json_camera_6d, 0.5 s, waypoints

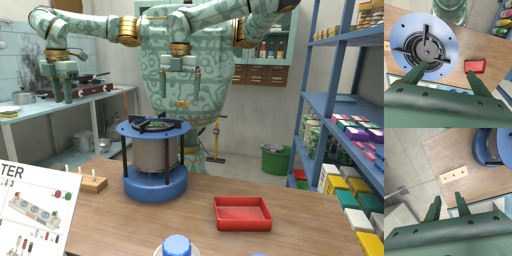R -414 -92 773, -3 95 32, 92 15 -36, 34. L -40 -101 755, -4 96 27, 96 11 -25, 97. Base. Camera 463, 2 -95 -30
{"right": {"position": [-0.414, -0.092, 0.773], "rotation": [0.387, -0.280, 0.879, 0.922, 0.147, -0.359], "gripper": 0.034}, "left": {"position": [-0.040, -0.101, 0.755], "rotation": [0.272, -0.253, 0.928, 0.962, 0.107, -0.253], "gripper": 0.097}, "base": [0.000, 0.000, 0.000]}

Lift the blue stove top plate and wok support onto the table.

{"right": {"position": [-0.414, -0.091, 0.773], "rotation": [0.387, -0.280, 0.879, 0.922, 0.147, -0.359], "gripper": 0.034}, "left": {"position": [-0.049, -0.005, 0.771], "rotation": [0.286, -0.250, 0.925, 0.958, 0.103, -0.268], "gripper": 0.097}, "base": [0.000, 0.000, 0.000]}
